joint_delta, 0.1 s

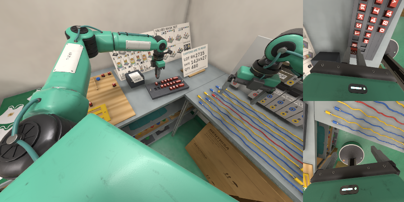R joints 98 37 -84 104 -82 99 -112, 560 -142 232, 0 0 -100, 0 -100 0, 110. L joints 101 43 -110 83 100 -80 0, 674 302 109, -2 0 -100, -61 -79 1, 19. Torso joints 627. Base. Head 29 51. Camera 123 38 562, 55 31 -78, 49 -87 0

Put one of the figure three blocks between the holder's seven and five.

R500500500501500499501500 L466472496475485533501481 B500500500
